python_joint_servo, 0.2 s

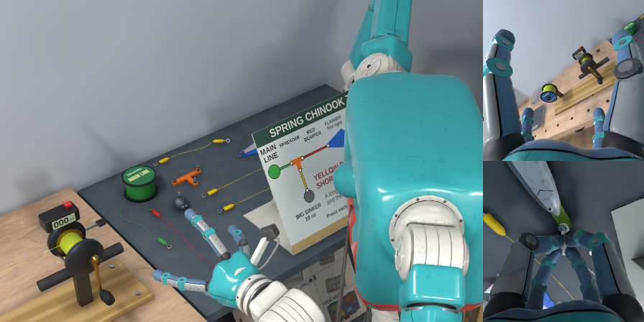R joints 52 122 -129 118 75 -12 -47, 74 -607 18, 8 -4 -100, 55 84 1, 7, tips 0 -9 120, 11 0 121, 0 11 122, -11 0 122. L joints 6 56 33 130 -75 56 -102, 393 323 431, 66 -75 -7, -74 -67 5, 126, tips 0 73 123, 73 0 123, 0 -73 123, -73 0 123. Torso joints 530. Base. Camera 278 1261 1258, 4 -82 -57, -100 -3 -3
right.servo_j([0.908, 2.133, -2.245, 2.063, 1.303, -0.203, -0.815])
right.gripper.move(0.007)
right.move_thumb(0.000, -0.009, 0.120)
right.move_index(0.011, 0.000, 0.121)
right.move_middle(0.000, 0.011, 0.122)
right.move_ring(-0.011, 0.000, 0.122)
left.servo_j([0.105, 0.979, 0.572, 2.265, -1.302, 0.977, -1.786])
left.gripper.move(0.126)
left.move_thumb(0.000, 0.073, 0.123)
left.move_index(0.073, 0.000, 0.123)
left.move_middle(0.000, -0.073, 0.123)
left.move_ring(-0.073, 0.000, 0.123)
torso.move(0.530)
base.move(0.000, 0.000, 0.000)

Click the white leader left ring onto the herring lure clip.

right.servo_j([0.914, 2.105, -2.319, 2.027, 1.281, -0.064, -0.805])
right.gripper.move(0.001)
right.move_thumb(0.000, 0.014, 0.102)
right.move_index(-0.022, 0.000, 0.092)
right.move_middle(0.000, -0.024, 0.090)
right.move_ring(0.024, 0.000, 0.090)
left.servo_j([0.109, 0.983, 0.568, 2.270, -1.308, 0.973, -1.777])
